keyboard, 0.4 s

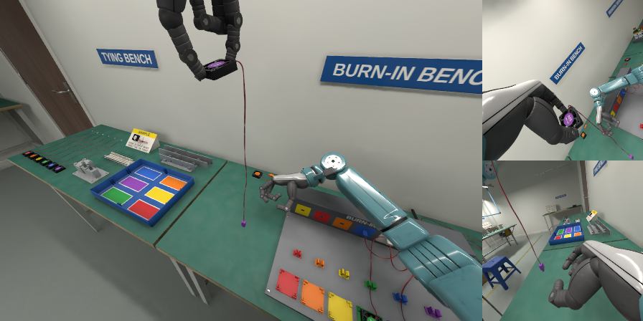R 90 404 305, -49 57 -66, -80 0 60, 15, tips 18 26 106, 18 67 108, 6 44 74. L -30 20 250, 20 97 16, -74 26 -62, 25, tips 16 -15 124, 16 -65 125, 7 -45 62. Base. Head 0 37. Camera 517, 0 60 80, 100 0 0

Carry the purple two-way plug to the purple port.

R> a25 f9 s7 q5 L> x15 thumb -1 0 1
